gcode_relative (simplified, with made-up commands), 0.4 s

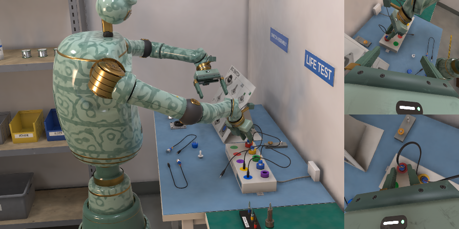R 601 86 86, 43 35 -83, 63 -77 0, 30. L 480 238 249, 20 -75 -63, -97 -26 0, 110. Base. Camera 182 -1699 898, 5 93 -35, 100 -7 -4

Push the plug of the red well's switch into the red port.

T1 G91 G1 X-37.3 Y-32.9 Z65.4 A-4.1 B4.5 C0.3 S44.2
